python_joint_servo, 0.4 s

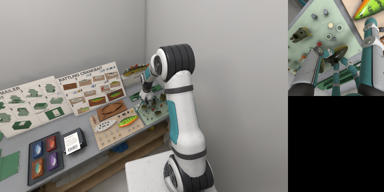R joints 0 37 105 1 38 -14, 581 5 48, -1 1 -100, 97 24 -1, 27, tips 0 -22 147, 103 -33 138, 11 17 146, -12 19 146, -103 -33 138. Torso joints 699. Base. Camera 18 168 814, 63 -16 -76, -25 -97 0
arm.servo_j([-0.005, 0.642, 1.841, 0.013, 0.665, -0.250])
arm.gripper.move(0.027)
arm.move_thumb(0.000, -0.022, 0.147)
arm.move_index(0.103, -0.033, 0.138)
arm.move_middle(0.011, 0.017, 0.146)
arm.move_ring(-0.012, 0.019, 0.146)
arm.move_little(-0.103, -0.033, 0.138)
torso.move(0.699)
base.move(0.000, 0.000, 0.000)

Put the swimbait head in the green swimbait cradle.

arm.servo_j([-0.012, 0.636, 1.815, -0.001, 0.705, -0.233])
arm.gripper.move(0.012)
arm.move_thumb(0.000, -0.009, 0.140)
arm.move_index(0.097, -0.031, 0.142)
arm.move_middle(0.007, 0.008, 0.141)
arm.move_ring(-0.007, 0.009, 0.141)
arm.move_little(-0.097, -0.031, 0.142)
